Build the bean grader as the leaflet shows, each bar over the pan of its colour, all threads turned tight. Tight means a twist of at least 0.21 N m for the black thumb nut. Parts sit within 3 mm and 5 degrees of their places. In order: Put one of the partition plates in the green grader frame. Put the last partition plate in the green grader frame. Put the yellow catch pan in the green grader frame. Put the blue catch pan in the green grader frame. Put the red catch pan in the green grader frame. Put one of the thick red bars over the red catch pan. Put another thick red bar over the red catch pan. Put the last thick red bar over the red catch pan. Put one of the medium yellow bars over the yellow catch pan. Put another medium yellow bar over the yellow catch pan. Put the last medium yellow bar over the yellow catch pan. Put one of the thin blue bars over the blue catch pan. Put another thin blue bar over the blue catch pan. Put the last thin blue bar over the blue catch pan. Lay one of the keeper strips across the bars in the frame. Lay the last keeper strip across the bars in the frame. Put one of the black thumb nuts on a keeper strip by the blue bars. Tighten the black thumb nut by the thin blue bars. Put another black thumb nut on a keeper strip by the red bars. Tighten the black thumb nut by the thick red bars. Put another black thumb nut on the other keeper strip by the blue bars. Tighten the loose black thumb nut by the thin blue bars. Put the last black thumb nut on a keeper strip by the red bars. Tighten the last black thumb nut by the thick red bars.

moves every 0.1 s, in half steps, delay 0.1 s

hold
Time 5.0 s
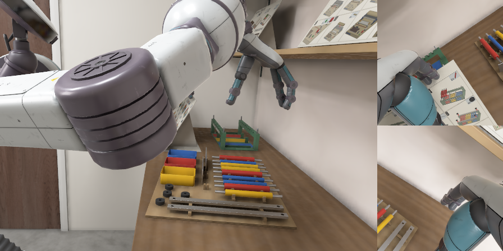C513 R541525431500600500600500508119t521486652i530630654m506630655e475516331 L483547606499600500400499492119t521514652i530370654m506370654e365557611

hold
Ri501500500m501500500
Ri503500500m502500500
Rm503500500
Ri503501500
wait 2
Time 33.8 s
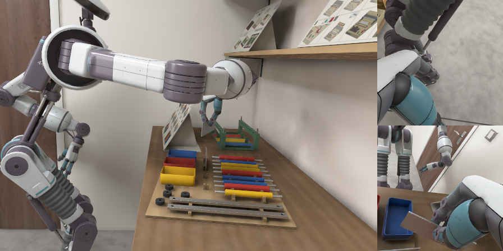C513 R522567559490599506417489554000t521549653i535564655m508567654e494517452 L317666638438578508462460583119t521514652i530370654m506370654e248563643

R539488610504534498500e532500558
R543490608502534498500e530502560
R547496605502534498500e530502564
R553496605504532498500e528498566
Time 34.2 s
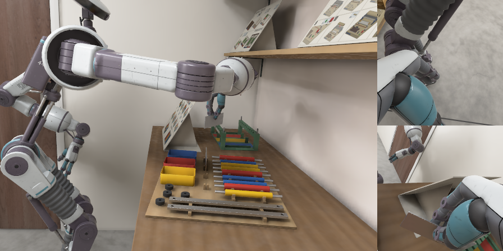C513 R530564581492599508432488572000t521549653i535564655m508567654e502517466 L317666638437578508462460583119t521514652i530370654m506370654e248563643

R556502603502532498500t505529488i495484493e526498569
R560506600502534498500e524500571
R562508598502534498500e522500573
R566510596502534496500e518500571
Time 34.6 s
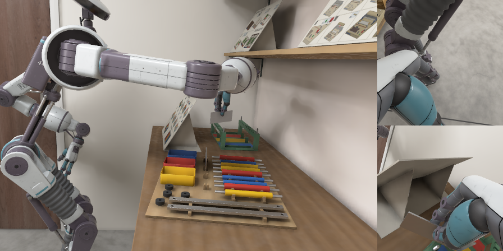C513 R544564605494599510453488587000t521548653i536564654m508567654e509516485 L317666638438578508462460583119t521514652i530370654m506370654e248563643

R566510596502534496500e517498575
R566512596502532496500e515498579
R566516594502532496500e513498581
R562526588502532498500e509504578
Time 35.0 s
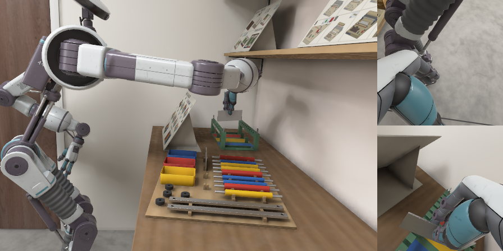C513 R556566623496599511471488595000t521548653i536564654m508567654e512515498 L317666638438578508462460583119t521514652i530370654m506370654e248563643

R546542567502528496500e503510556
R529556540502522496500e500520530
R513544517t506529488i494484493e499516510
Re500508500
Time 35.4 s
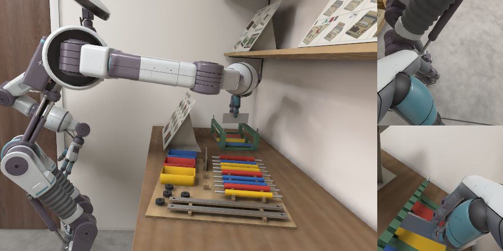C513 R565573637498599512490488599000t521548653i536564654m508567654e513517511 L317666638438578508462461583119t521514652i530370654m506370654e248563643

hold
hold
R500512504498510500500
R500528506494518502500
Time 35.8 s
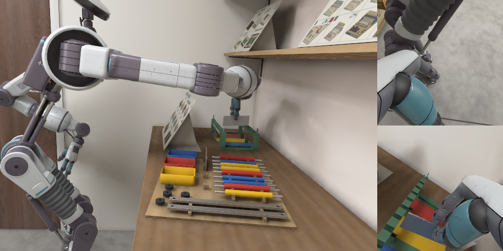C513 R566576638500599513492487599000t521548653i535564655m508567654e513518511 L317666638438578508462461583119t521514652i530370654m506370654e248563643

R498540504494516502500
R498544504496508502500
R500554502i494483492
R500558502e496524508
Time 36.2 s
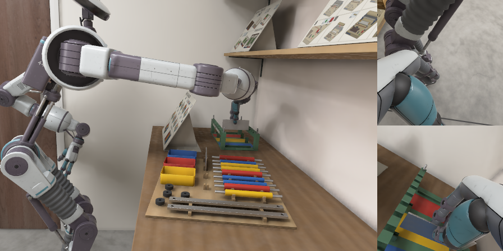C513 R566583639499600509502491600000t521548653i535564655m508567654e513520512 L317666638438578508462461583119t521514652i530370654m506370654e248563643

R500550500
R500530500
R500520498i499483493
R500516498
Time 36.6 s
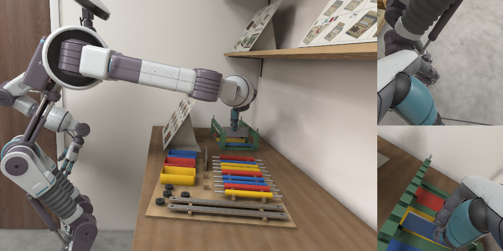C513 R566592639499600509502491600000t520549653i530565655m507567654e512524514 L317666638438578508462460583119t521514652i530370654m506370654e248563643

R500518498
hold
hold
R498508498
R498500498
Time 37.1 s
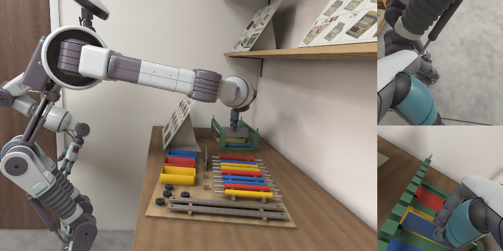C513 R566592639499600510502490600000t520549653i531565655m507567654e512525514 L317666638438578508462461583119t521514652i530370654m506370654e248563643

R500490500
R500484500
R500484500
hold
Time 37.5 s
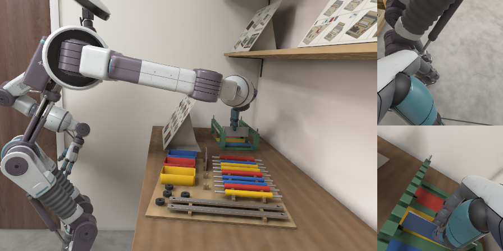C513 R566591639499600509502491600000t521549653i531565655m507567654e512524513 L317666638438578508462461583119t521514652i530370654m506370654e248563643

R500498500
hold
hold
R498508500500496502500
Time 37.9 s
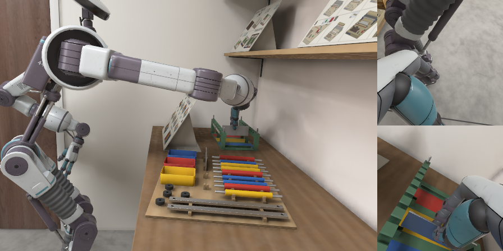C513 R566590639499600509502491600000t521549653i531565655m507567654e512523513 L317666638438578508462461583119t521514652i530370654m506370654e248563643

R498516500500492502500
R498518500498492502500
R502514500t505529488i498482492m500488494
R502510500
